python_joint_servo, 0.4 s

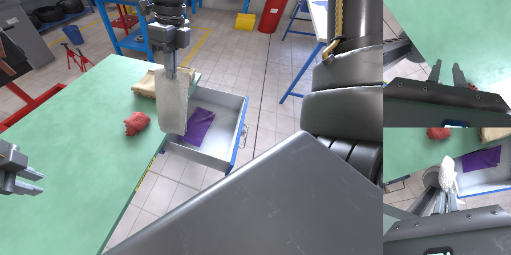R joints 136 27 -112 108 -70 43 -41, 460 -170 1121, -7 12 -99, 55 -82 -14, 7. L joints 132 35 -120 137 -63 20 -83, 387 241 1000, 0 0 -100, 100 0 0, 28. Torso joints 678. Base. Head -30 54. Camera 114 -35 1365, 51 -30 -81, -50 -87 0
right.servo_j([2.368, 0.474, -1.952, 1.891, -1.221, 0.755, -0.721])
right.gripper.move(0.007)
left.servo_j([2.310, 0.615, -2.103, 2.388, -1.097, 0.356, -1.449])
left.gripper.move(0.028)
torso.move(0.678)
base.move(0.000, 0.000, 0.000)
head.move(-0.525, 0.942)

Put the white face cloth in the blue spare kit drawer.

right.servo_j([2.376, 0.620, -2.013, 1.963, -1.260, 0.744, -0.895])
right.gripper.move(0.004)
left.servo_j([2.309, 0.618, -2.104, 2.388, -1.098, 0.355, -1.451])
